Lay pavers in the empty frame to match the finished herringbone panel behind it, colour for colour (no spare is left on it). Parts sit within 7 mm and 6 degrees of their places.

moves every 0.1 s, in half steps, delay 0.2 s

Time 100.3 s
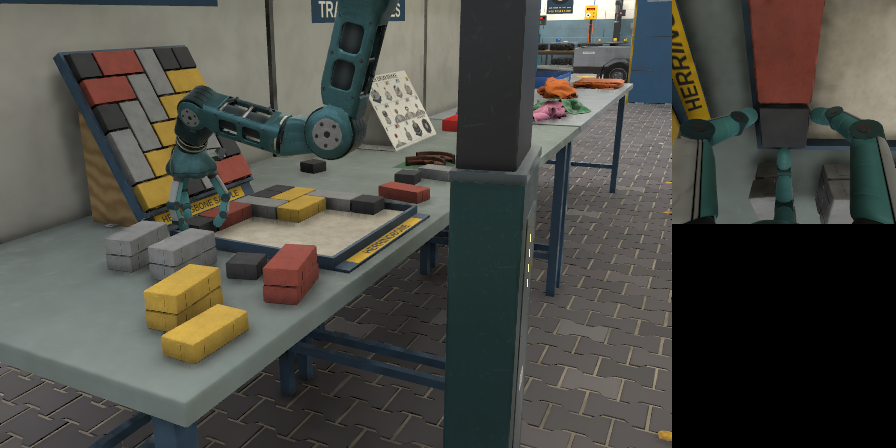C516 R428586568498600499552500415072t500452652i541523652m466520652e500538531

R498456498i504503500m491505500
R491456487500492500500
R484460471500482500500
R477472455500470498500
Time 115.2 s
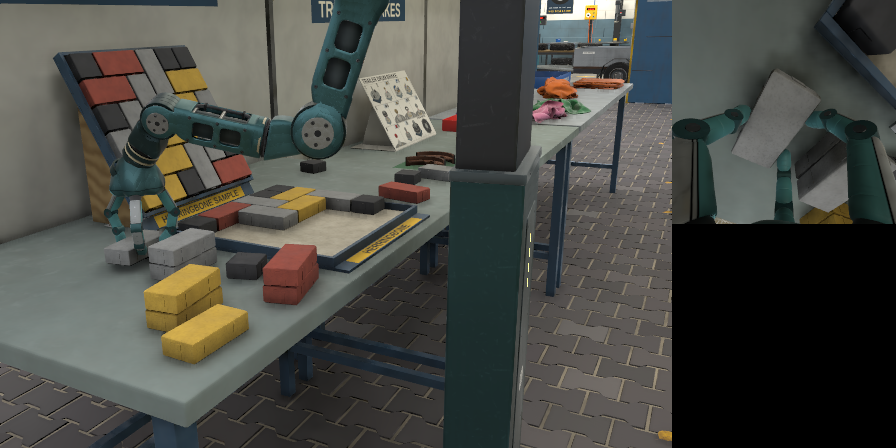C516 R412586536500600500592500460065t500449652i531518651m469518651e494537526

R564442536500536500500i482480491m517481492
R571458541500538500500i483480491m516481492
R571476541500540500500i483480491m516481492
R573490541502540498500i484480491m515481492
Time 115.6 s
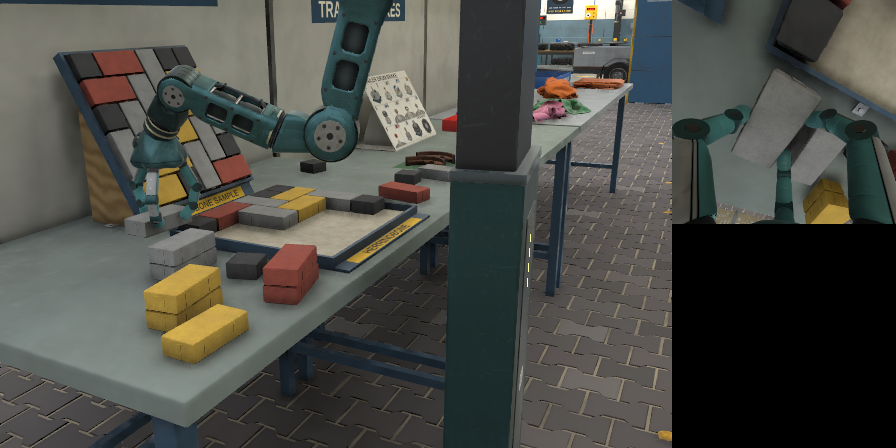C516 R424575543499600500580500440065t500449652i531518651m469518651e501538527

R573496539502540498500i484480491m515481492
R573500539500540500500i485479492m514480492
R571502539500540500500i485479492m514480493
R571504539502540500500i486479492m513480493
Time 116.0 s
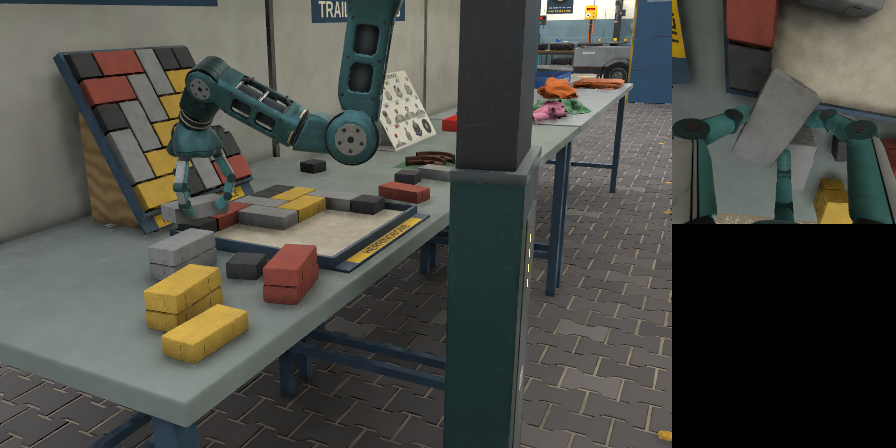C516 R439574551500600500560500420065t500449652i531518651m469518651e510540526

R571506539502538498500i486479492m513480493
R571506539502538498500i487479492m512480493
R571502539500540500500i487478492m512479493
R571500539500540500500i487478492m511479493
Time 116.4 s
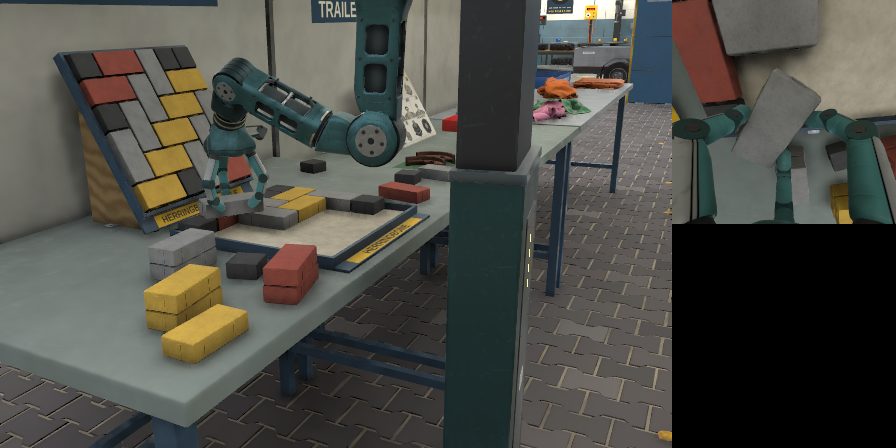C516 R453575559500600500536500407065t500449652i531518651m469518651e519540525

R571500539502540500500i488478492m511479493
R571498539502538498500i488478492m511479493
R571498539502538498500i489477492m510479493
R571496539500540500500i489477492m510478493
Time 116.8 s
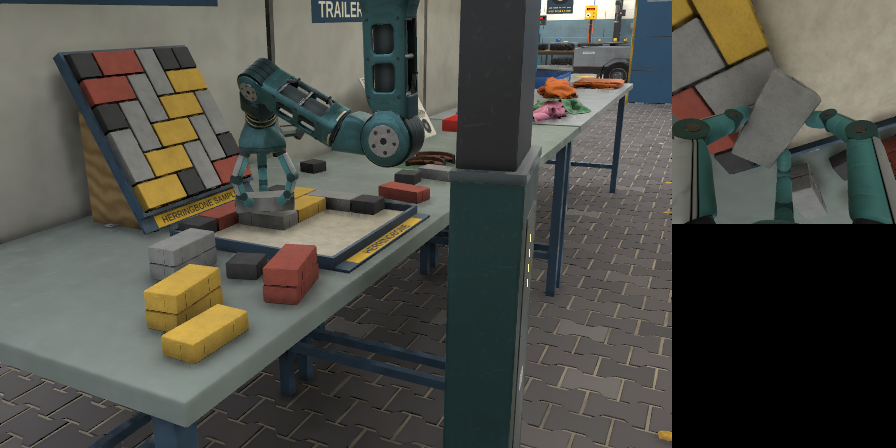C516 R468576568500600500508500400065t500449652i531518651m469518651e525540521

R573496539502540500500i489478493m510478494
R571496539502538498500i489478493m510478493
R571496539502538498500i489478493m510478493
R571496539500540500500i489478493m510478493
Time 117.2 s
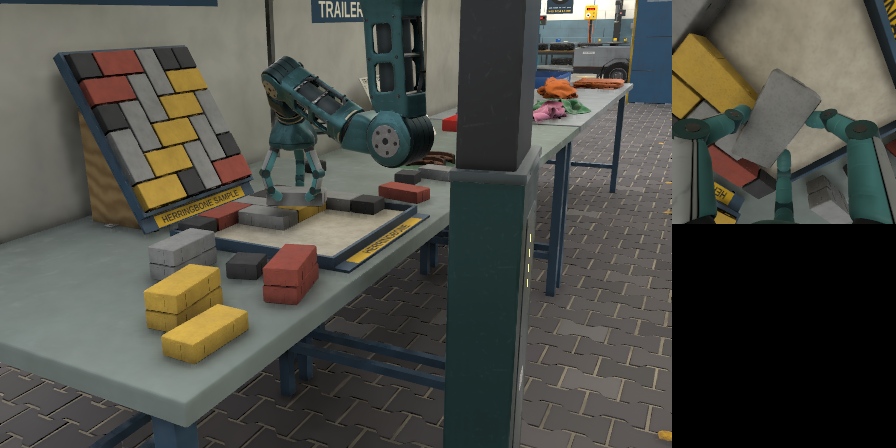C516 R482576576500600500480500402065t500449652i531518651m469518651e526539518

R569500538500538500500i489478493m510478493
R554510533502530498500i489478493m509478493
R540518523502522498500i489478493m509478493
R521514513502512498500i489478493m509478493
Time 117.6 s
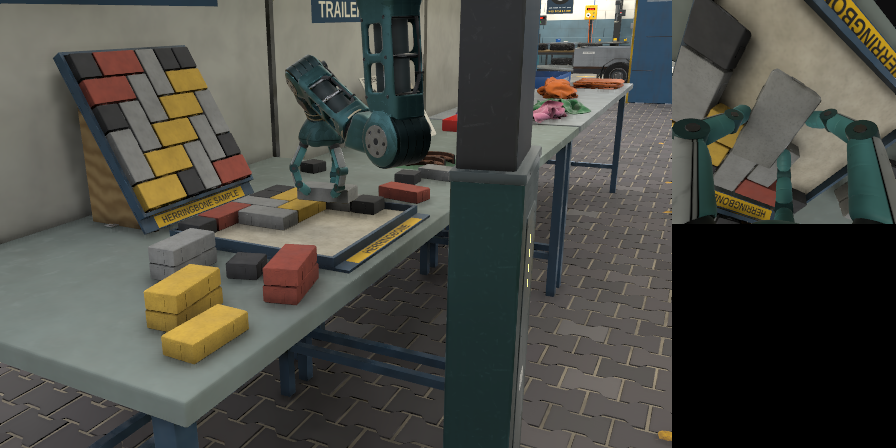C516 R496577583499600499455499411065t500449652i531518651m469518651e524540516

Ri489478493m509478494
Ri489478493m509478494
Ri489478493m509478494
R500500498i489478493m509478494
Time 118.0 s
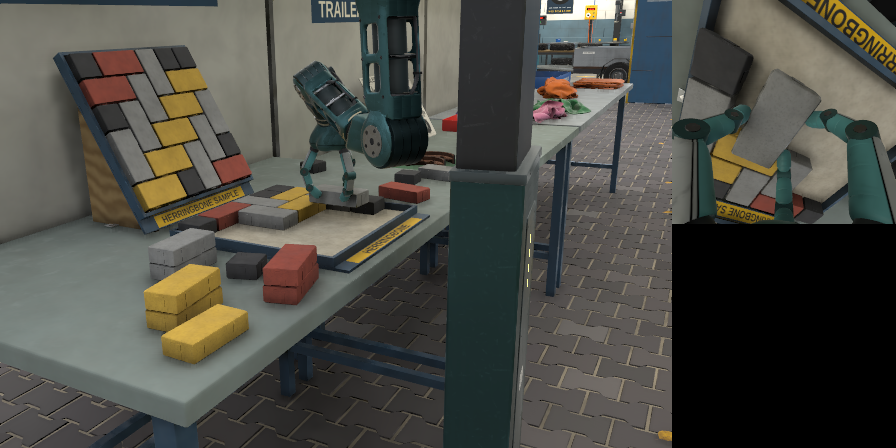C516 R499579585500600500451500413065t500449652i531518651m469518650e524540516

R500516500502500500500i489478493m509478494
R500532500i489478493m509478494
R500538500502498500500i489478493m509478494
R498532500i489478493m509478494
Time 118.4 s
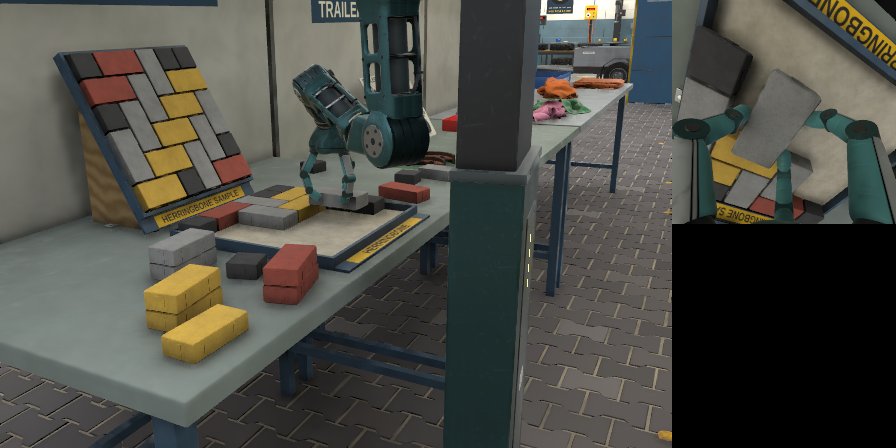C516 R498582585500600501451500413065t500449652i531518651m469518650e524539515

R498522500t500532491i489478493m509478494
R496512502i489478493m509478494
Ri489478493m509478494
Ri489478493m509478494
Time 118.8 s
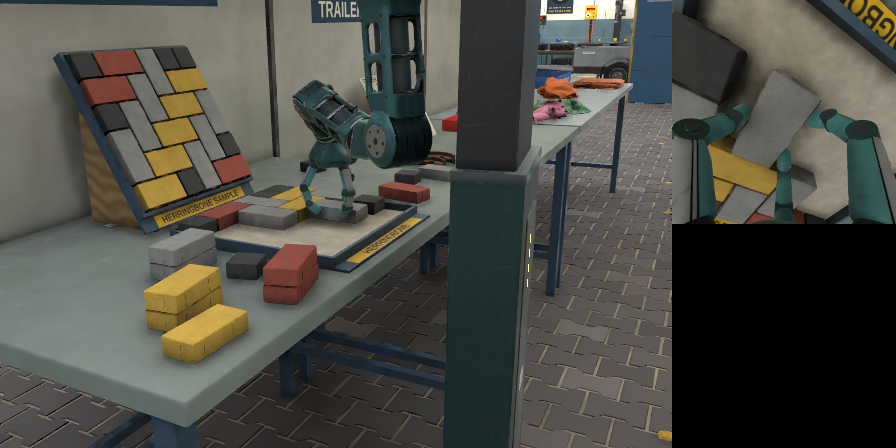C516 R498588585500600501451501413065t500449652i531518651m469518650e525539514

Ri489478493m509478494
Ri489478493m509478494
R500500498t500525495i489486495m510487496
R500502500t500509499i497494499m503495499
R500502500t500499500i501500500m499500500
R500500500t500499500
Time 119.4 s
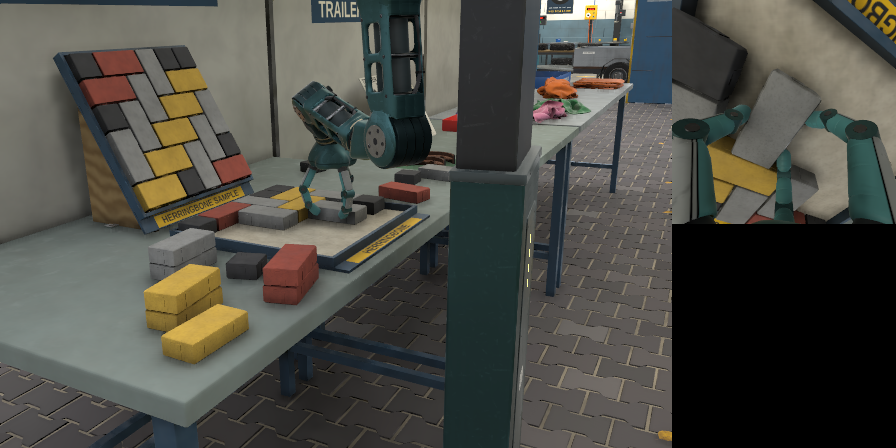C516 R498588585500600501451501413066t500449652i531518651m469518651e525539514

R500500498t500499500i502501500m498501500
R500498496506500496500t500499500i502501500m498501500
R500496496513500491500t500496500i507504500m493504500
R498492496519500489500t500490500i517510501m483510501
